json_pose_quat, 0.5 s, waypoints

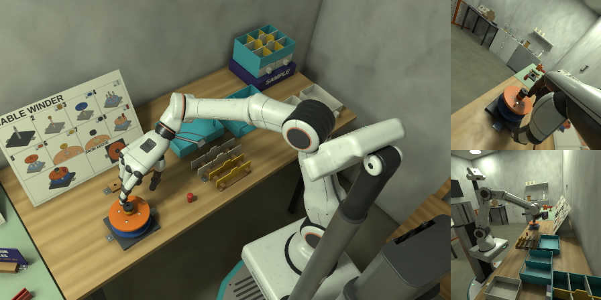R 422 428 876, -12 30 -95, -34 88 32, 63, tips 21 11 177, 18 128 177, 8 62 105, -14 57 94, -30 56 84. Base. Camera -264 581 1913, 54 -35 -77, -47 -88 7
{"arm": {"position": [0.422, 0.428, 0.876], "rotation": [0.033, 0.182, -0.969, -0.161], "gripper": 0.063, "thumb": [0.021, 0.011, 0.177], "index": [0.018, 0.128, 0.177], "middle": [0.008, 0.062, 0.105], "ring": [-0.014, 0.057, 0.094], "little": [-0.030, 0.056, 0.084]}, "base": [0.000, 0.000, 0.000]}

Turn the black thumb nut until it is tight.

{"arm": {"position": [0.394, 0.407, 0.875], "rotation": [0.033, 0.184, -0.969, -0.161], "gripper": 0.058, "thumb": [0.021, 0.011, 0.176], "index": [0.022, 0.118, 0.177]}}
